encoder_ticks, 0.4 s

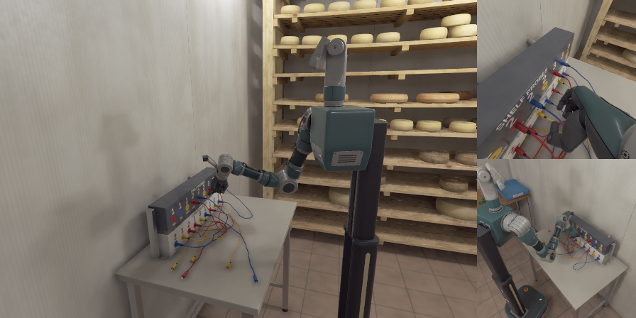R joints 16 15 -9 103 -15 -103 116, 547 -276 188, 48 10 -87, -20 -95 -22, 13, tips 17 27 106, 18 67 108, 6 43 74, -10 40 66, -22 40 58. Torso joints 866. Base. Camera 411 1027 733, -1 -96 -27, -100 1 -2
2229,2222,1942,3218,1880,872,3364,13,17,27,106,18,67,108,6,43,74,-10,40,66,-22,40,58,866,0,0,2048

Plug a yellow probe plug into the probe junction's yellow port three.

2213,2212,1837,3260,1880,923,3313,13,17,28,106,17,67,108,6,44,74,-10,40,66,-21,39,59,867,0,0,2048
